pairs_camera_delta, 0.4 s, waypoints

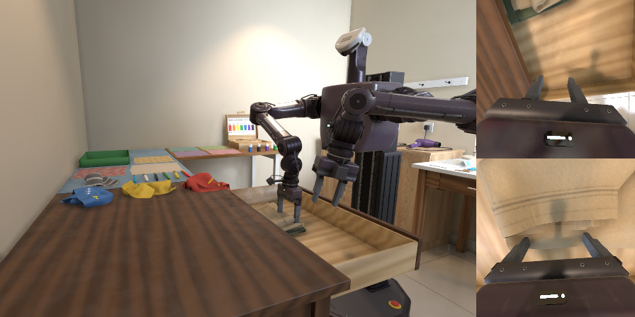R 201 229 1080, -4 99 16, -38 -16 91, 108. L 249 119 762, -21 95 23, 98 20 8, 49. Base. Camera 451, 0 -99 -17

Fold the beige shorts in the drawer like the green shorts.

R: position x=-6 y=-3 z=-4 rotation rx=+0.1 ry=-0.5 rz=-0.1 grip=+1 | L: position x=+0 y=+0 z=+0 | base forward=+0 left=+0 turn_left=+0.0
